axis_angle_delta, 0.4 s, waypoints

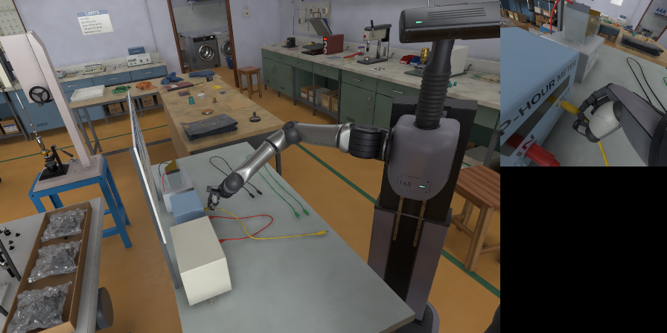R 280 -712 857, 45 -28 -85, -61 -79 -7, 0, tips 13 31 91, 16 45 93, 6 38 53, -8 36 47. Base. Camera 990 38 1606, -71 -51 -49, -54 84 -10

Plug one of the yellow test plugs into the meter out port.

position: -0.4 0.3 0.2; rotation: 0.16 0.94 -0.29 0.1; thumb: 0.1 -0.2 -0.2; index: 0.0 0.6 -0.3; middle: 0.0 -0.1 0.6; ring: 0.0 -0.2 0.5
base: 0.0 0.0 0.0
